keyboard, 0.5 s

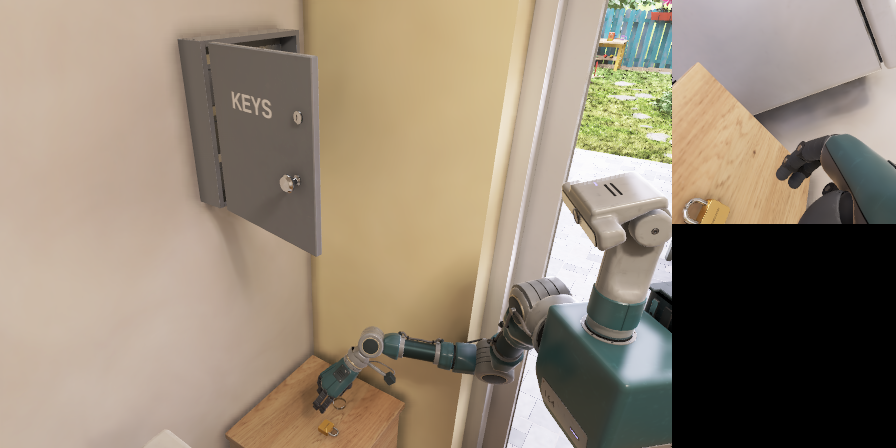R -19 1061 994, -24 93 29, -72 3 -69, 60, tips 15 9 124, 24 84 125, 7 85 125, -10 40 66, -21 39 60. Camera 1761, 0 45 89, 100 0 0

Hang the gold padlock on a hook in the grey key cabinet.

> d5 f40 w4 k2 q5 l1
